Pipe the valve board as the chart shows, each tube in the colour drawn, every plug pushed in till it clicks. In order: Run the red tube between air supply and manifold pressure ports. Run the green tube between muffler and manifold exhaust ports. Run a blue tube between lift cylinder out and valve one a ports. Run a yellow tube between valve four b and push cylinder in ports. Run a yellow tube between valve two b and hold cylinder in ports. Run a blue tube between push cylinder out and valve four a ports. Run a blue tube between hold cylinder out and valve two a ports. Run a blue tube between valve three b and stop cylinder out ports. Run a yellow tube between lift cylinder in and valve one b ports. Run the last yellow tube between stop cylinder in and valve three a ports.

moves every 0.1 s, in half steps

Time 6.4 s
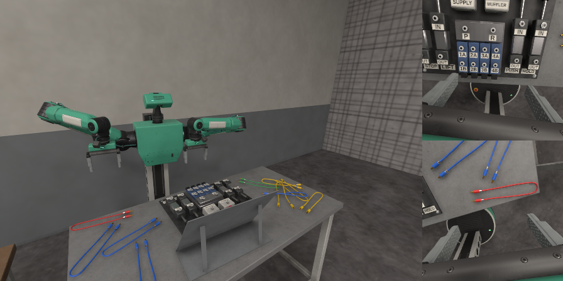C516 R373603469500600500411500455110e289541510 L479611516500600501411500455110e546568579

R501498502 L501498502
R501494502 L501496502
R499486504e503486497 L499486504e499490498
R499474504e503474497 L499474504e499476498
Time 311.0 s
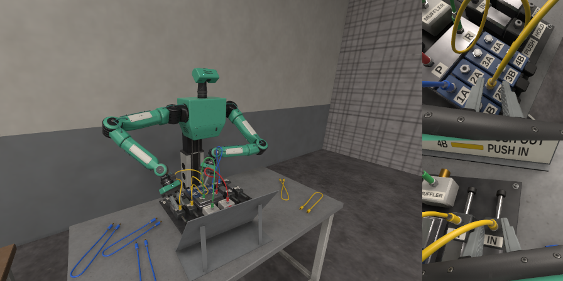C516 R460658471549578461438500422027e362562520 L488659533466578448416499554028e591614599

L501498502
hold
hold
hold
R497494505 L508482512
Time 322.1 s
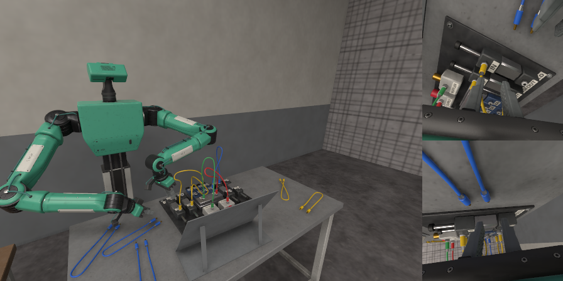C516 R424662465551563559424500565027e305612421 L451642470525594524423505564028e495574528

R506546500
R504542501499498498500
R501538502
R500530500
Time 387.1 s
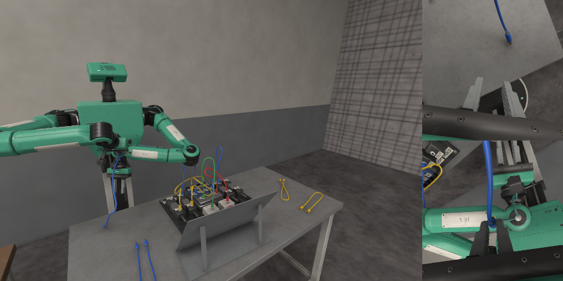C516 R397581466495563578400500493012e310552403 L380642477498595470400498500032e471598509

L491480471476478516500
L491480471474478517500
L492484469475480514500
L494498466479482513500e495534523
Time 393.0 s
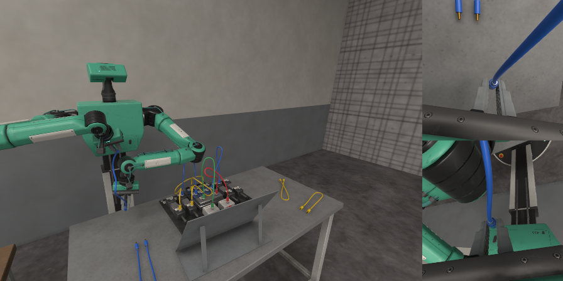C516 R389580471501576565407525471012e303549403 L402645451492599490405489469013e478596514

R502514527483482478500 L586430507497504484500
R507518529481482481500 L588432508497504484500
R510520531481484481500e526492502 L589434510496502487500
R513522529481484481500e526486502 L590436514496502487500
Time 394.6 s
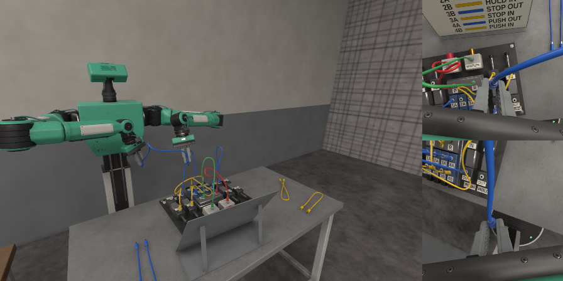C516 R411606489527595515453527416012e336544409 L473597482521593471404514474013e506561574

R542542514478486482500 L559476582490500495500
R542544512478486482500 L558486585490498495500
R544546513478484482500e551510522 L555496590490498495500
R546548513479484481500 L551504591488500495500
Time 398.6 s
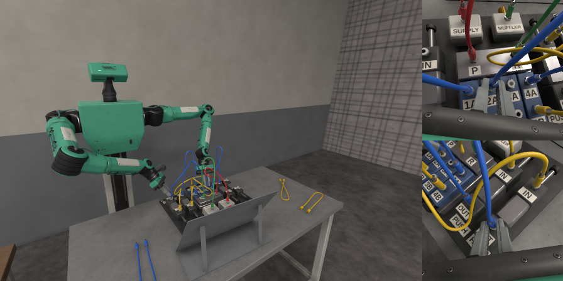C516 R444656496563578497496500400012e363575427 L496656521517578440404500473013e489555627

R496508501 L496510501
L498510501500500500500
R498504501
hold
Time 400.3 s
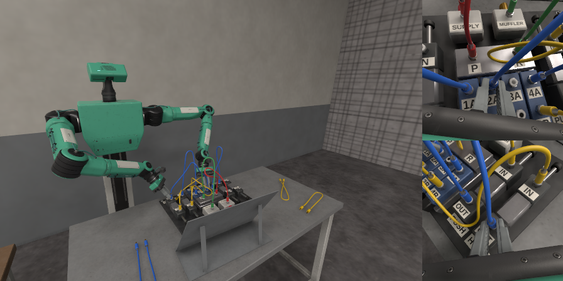C516 R444658496564577497496499400012e363578427 L496659522517578439404500473013e491556625

R498500501 L498500501
R496496501 L498496501
hold
R496494501
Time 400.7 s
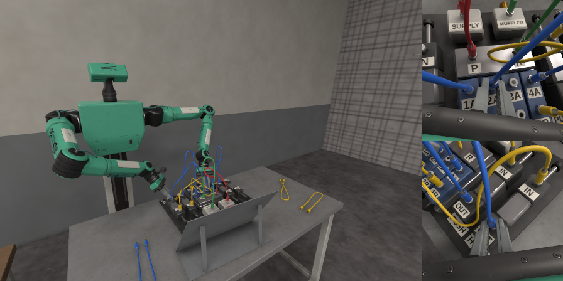C516 R444658496563578497496500400012e363577427 L496659522516578440404500473013e490556625

hold
hold
R496494501502500499515 L496494501497500499515
hold
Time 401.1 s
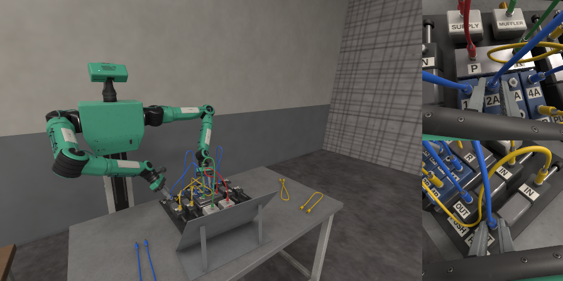C516 R444658496563578498496500400026e363577427 L496659522517578440404500473027e490556626

L498496501
hold
R496498499 L495490506
R492494500 L491474519
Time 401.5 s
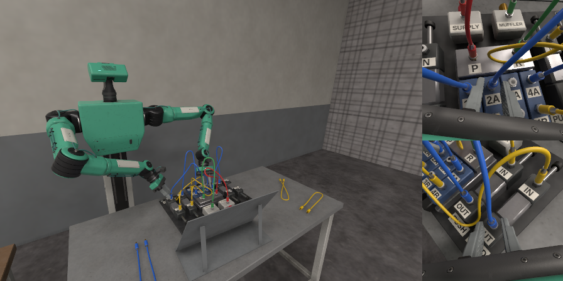C516 R443658496563578498496501400027e363576427 L495658522517578440404500473028e490556626

R487488500 L486456536e467478550
R484482501 L482438550
R482480502 L481424558
R480478502 L480418563
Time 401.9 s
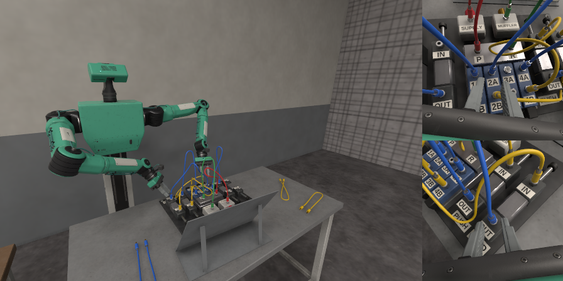C516 R440654496563578498496500400027e361575425 L492644533517578439404500473028e479548639

R480474502 L484412549
R481470500 L490404528502500499500e451412526
R483466499 L497400511504500501500e463408508
R487464500 L503398501508498504500e469408493
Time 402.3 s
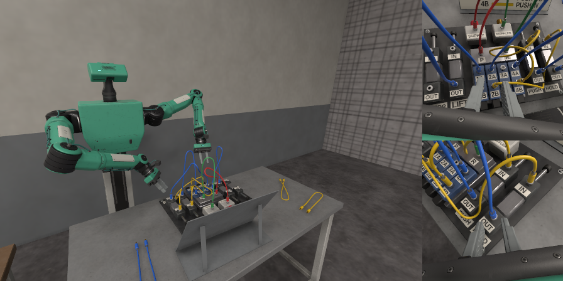C516 R437647496563578498496501400027e360570423 L491623539517579441404500472028e468529646

R492462500 L503398497511496503500e469414489
R496464501 L503396497511496503500e465430494
R497466499 L510400499516496503500e472454498
R497470499498500501500 L524406503520498504500e487478498
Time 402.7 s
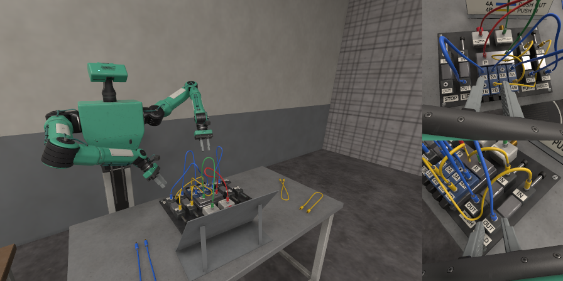C516 R436640496563578498496500400027e360565422 L494601539517586451405502469028e460513645

R501478496 L536428508525502505500
R503482491 L547458510526506504500
R503486489 L547482510524508503500
R501488491501502502500 L537494510519506500500
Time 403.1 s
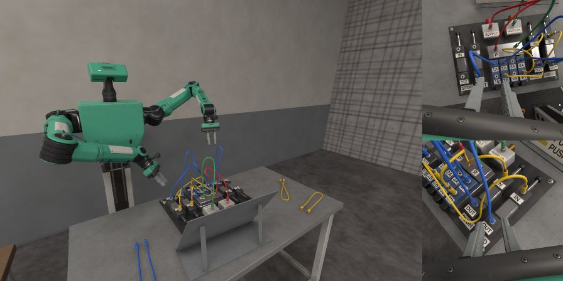C516 R437637494562578497496500400027e359561421 L504593540512594467403504475028e464513642

R498492494 L519496509510504499500
R496494499 L506496505504502499500
hold
L496498501
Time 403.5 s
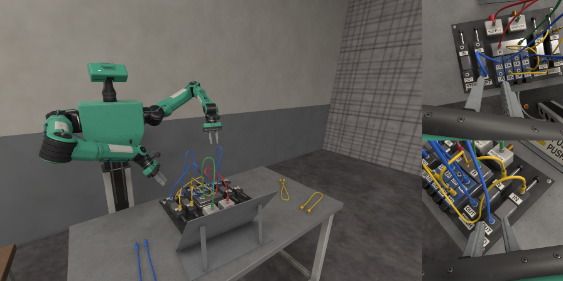C516 R437636494562579497495500400027e359560421 L505593541512595470403505476028e466514641

hold
hold
hold
R496500501
hold
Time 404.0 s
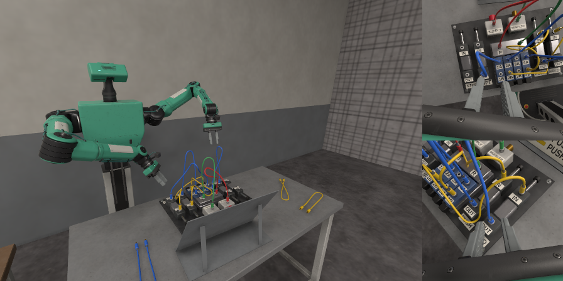C516 R437636493562579497495500400027e359560421 L506593541512595470403505476028e466514641

hold
hold
B502502498
B509510492
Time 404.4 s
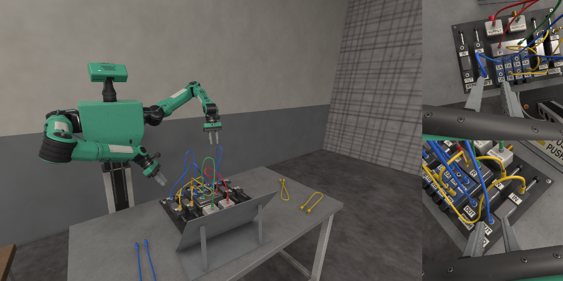C516 R438636493562578496494500400027e359560421 L506593540512594470403505476028e466514640

B518520483
B527529474
B534536467
B539542463
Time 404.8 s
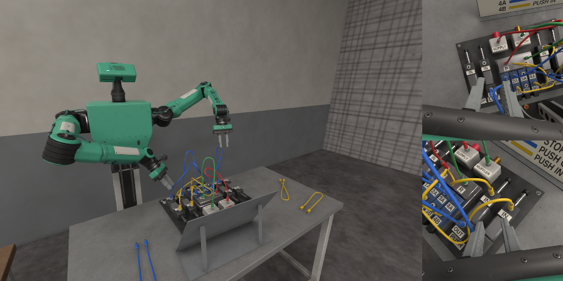C516 R451636482561579491486500401027e365560417 L523593523510594469401505484028e488514628

B541544461
B541544461
R492496500 B539541463
B534536467
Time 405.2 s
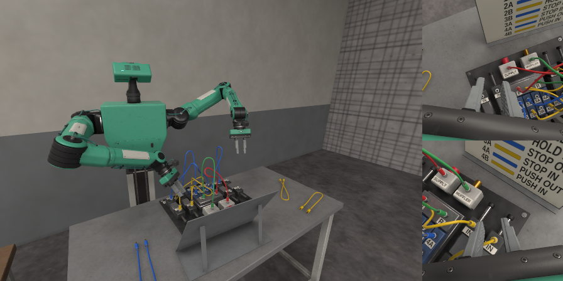C516 R467636465560579485475500403027e374560411 L544593498506595468400505496028e521514606

B527529474
B518520483
B509509492
hold
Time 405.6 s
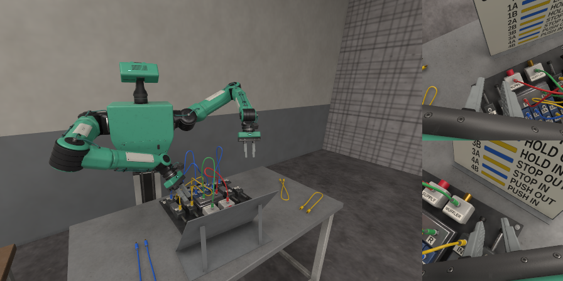C516 R473636458559579482471500404027e378560407 L551593488504595468400505500028e535513595

hold
hold
R504502499
hold
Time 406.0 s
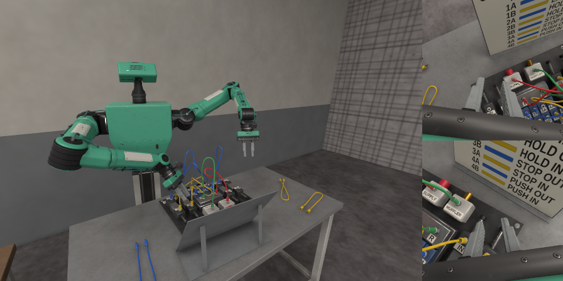C516 R472636458559579482471500404027e379560407 L550593488505595468400505500028e536514594

hold
hold
hold
hold
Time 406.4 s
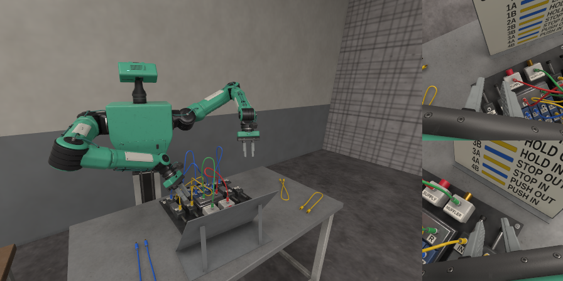C516 R472636458559579482471500404027e379560407 L550593488505595468400505500028e536514594

hold
Le509524503
Le516548512
Le519558513
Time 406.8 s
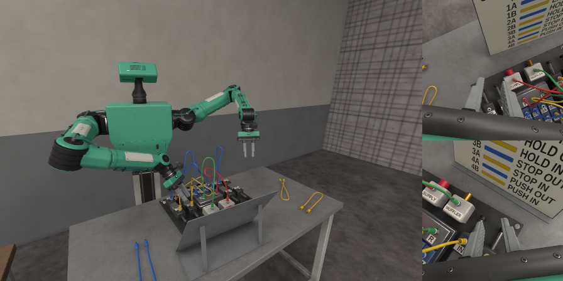C516 R472636458559579482471500404027e379560407 L550593488505594468400505500028e537519596

Le518558509
Le517558507
Le516556503
Le514554504
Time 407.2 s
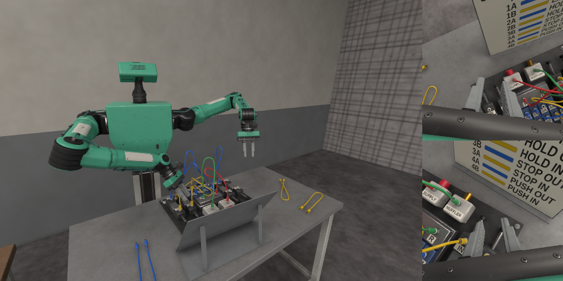C516 R472636458559579482471500404027e379560407 L550593488504595468400505500028e540530598

Le512548498
L498496501e512546498
Le510544499
Le510542497
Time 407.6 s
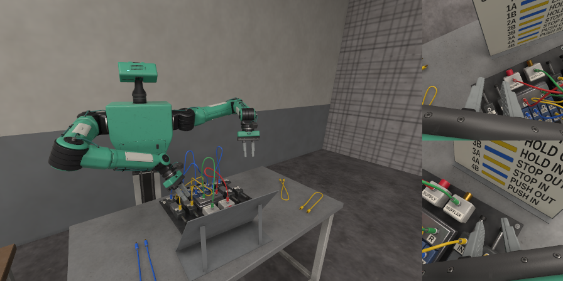C516 R472636458559579482471500404027e379560407 L550593488504594468400505500028e542540599

Le509540495
Le508538493
Le507538496
Le507540496
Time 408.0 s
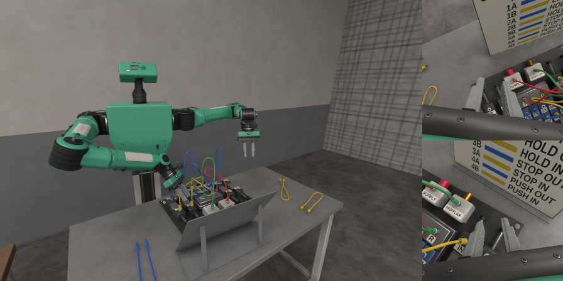C516 R472636458559579482471500404027e379560407 L550593488504595468400505500028e543549598

Le506534494
Re500500500 Le506532492
Le504532492
L498496501499500498500e504532492
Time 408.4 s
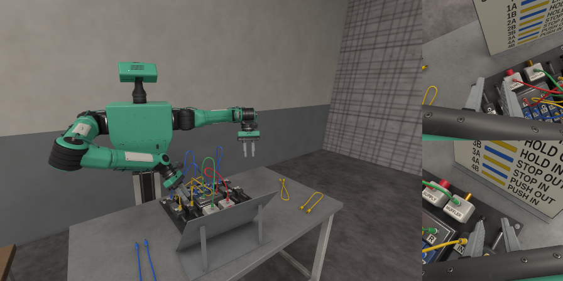C516 R472636458559579482471500404027e379560407 L550593488504595468400505500028e544556597

Le504532492
Le505532488
Le504532492
L497496503e503530489
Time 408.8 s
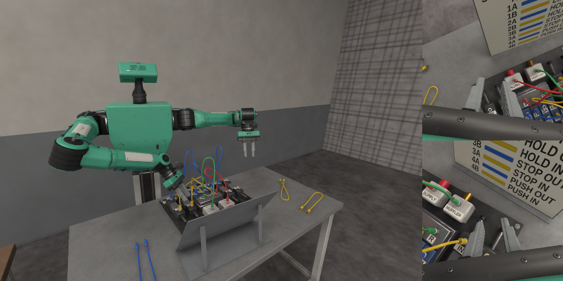C516 R472636458559579482471500404027e379560407 L550593488505594467400505500028e544563596

Le503532489
Le503530489
Le502532487
Le502534485
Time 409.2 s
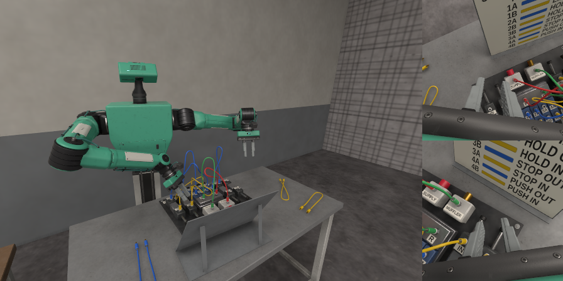C516 R472636458559579482471500404027e379560407 L550593488505594468400505500028e545570594

L499498503e501536483
L499498503e502534485
Le502528485
hold
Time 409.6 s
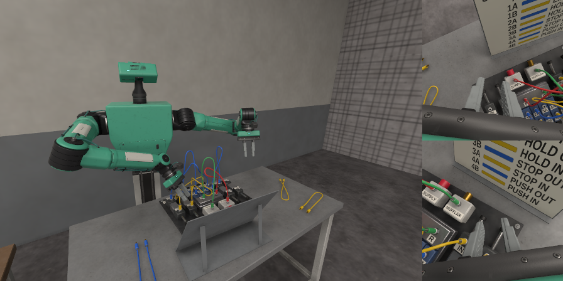C516 R472636458559579482471500404027e379560407 L550593488504594468400505500028e545578591

hold
hold
hold
R487506493504502505500 L486504494504498499500
R476514482510506512500 L471510486508498500500
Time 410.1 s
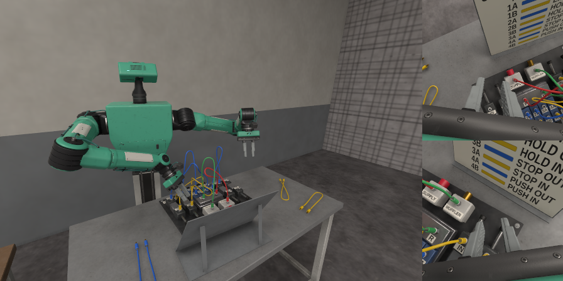C516 R472637458558580482470501404027e378560407 L549593488505595469400505500028e545577590

R463520470514508517500 L457518476512498498500e526462471
R457524463517510522500 L447522471515496500500e532452456
R454528460520512525500 L437526467516496499500
R451528459520514525500 L432530465519496500500
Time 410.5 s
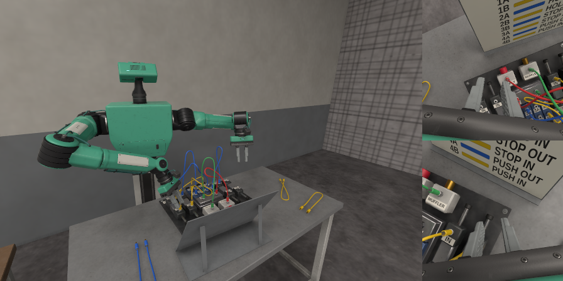C516 R463642450544589489463507408027e372556404 L539599481506598479400506498028e552567581

R449528457521514527500 L430532463519496500500
R449528457521514527500 L429532466519496500500
R451526459521514527500 L427534468520496502500e527430393
R450524461521514527500 L425534469520496502500e518440383
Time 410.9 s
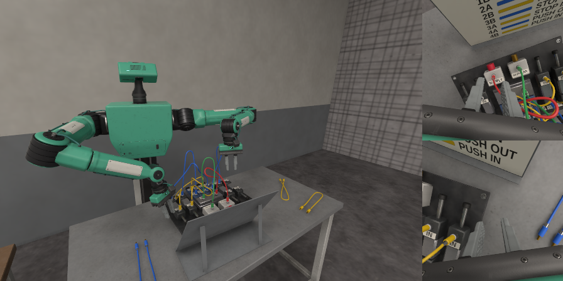C516 R453648441525597501451513414027e365554403 L524606474506600495400506496028e559549561

R450524461520514525500 L425536469520496502500
R450522461520514525500 L428530470517496501500
R451520463521514527500 L424532471518496503500
R453520469521514527500 L425534473520496502500
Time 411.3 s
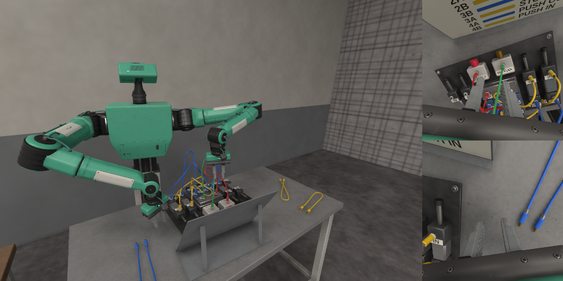C516 R443654432507599515439516422027e359557402 L508614467505599509400506493028e560539534

R455518470520516525500 L426534473520496502500
R458514473520516525500 L426534471520496502500e468486372
R459510477522516524500 L426534471520494502500e464492379
R462508480522516524500 L427532468518494503500e458502387
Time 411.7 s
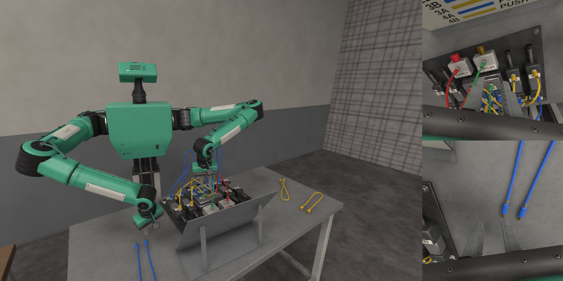C516 R434657426491595531428515433027e357562402 L493622460504597525401506490028e553535507

R464508484520514525500 L427534468518496503500
R467506487520514525500 L427532468518496503500
R470502491522514524500 L429532468518496503500
R472502492522514524500 L430534465520494502500
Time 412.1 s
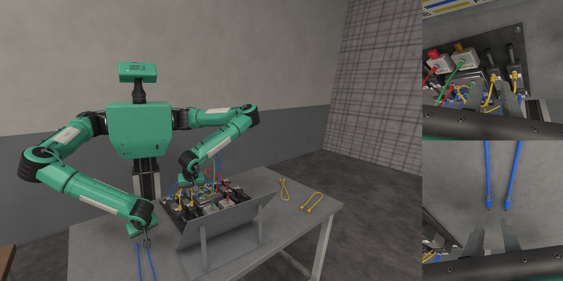C516 R427659423479585548418511444027e357568402 L478629452501592538401506488028e543540485

R475502493522514524500 L430534465520494502500e440538416
R475502495522514524500 L430532465518496503500e441536426
R480500496520512523500 L438528469516496503500e442538436
R485500498517512522500 L449524476513496502500e451536450
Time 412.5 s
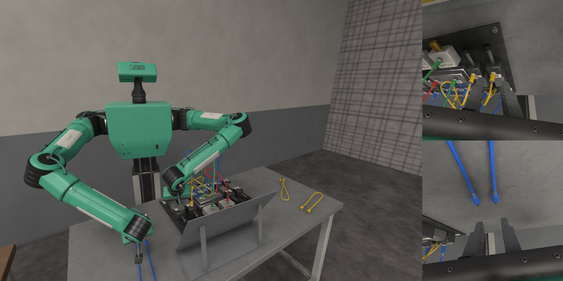C516 R422659421471571564412505454027e360574404 L464637445498586551401506485028e530548468

R489498499514508517500 L461518483509498501500e461528464
R492500502510506512500 L473512487505498503500e474520477
L486506494503498501500
hold
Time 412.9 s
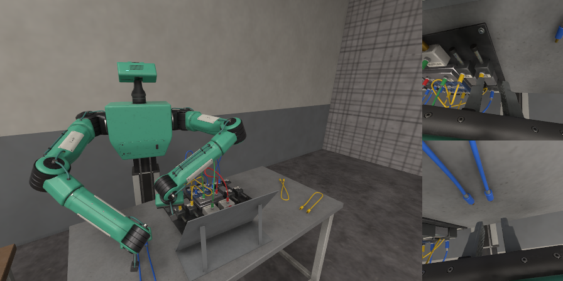C516 R421660421468563571409500459027e362577405 L458640441496583556401506484028e524552463

R498498501500500500500
hold
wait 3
L501498502
hold
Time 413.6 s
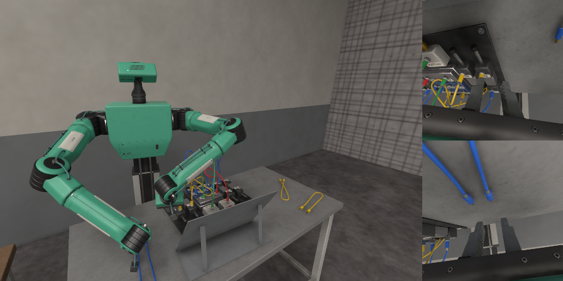C516 R421660420468563571409500459027e362577405 L458640441496583555401506484028e524552463

R499498503
hold
hold
R496518508500498500500
R493538513
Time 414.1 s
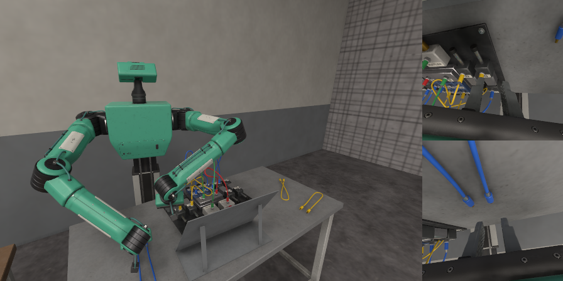C516 R420662421467563570409500458027e362578405 L458640441496583555401506484028e524552463

R493548513500498500500
R495546510500498500500
R496542508
R497534505
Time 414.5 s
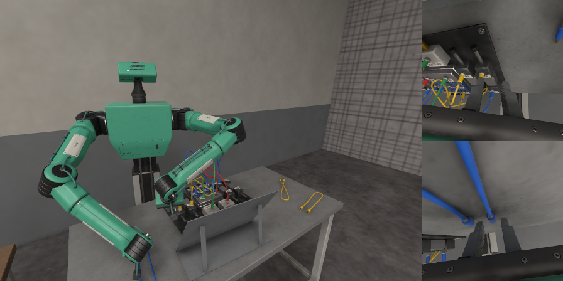C516 R420672423466563570410500457027e364585407 L458640441496583555401506484028e524552463

R497518503
hold
R498498501
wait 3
R501498502
hold
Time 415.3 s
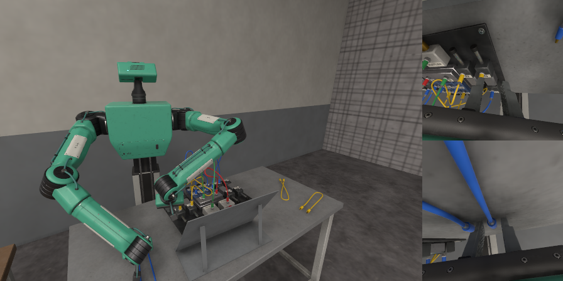C516 R420674423466563570410500457027e365586408 L458640441496583555401506484028e524552463

hold
hold
R499498503500500500472
hold
hold
